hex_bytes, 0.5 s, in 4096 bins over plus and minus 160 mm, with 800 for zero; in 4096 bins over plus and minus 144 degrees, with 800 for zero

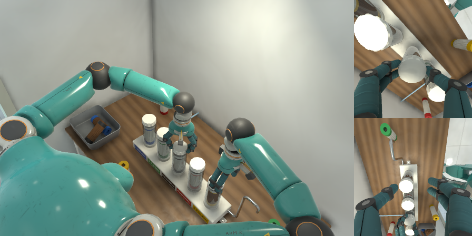R 183 825 504, 0 100 0, -74 0 -67, 61, tips 0 -40 146, 12 39 147, -12 38 147. L 45 921 702, -1 100 1, -99 -1 11, 47, tips 0 32 145, 12 -32 146, -12 -32 146. Base. Camera 1128, 3 73 68, 100 -4 0

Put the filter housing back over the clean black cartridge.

80080080080080080082C80080080080080080080080080080A80D8028027FC840C0180087684E80078D83A80078D834800800800
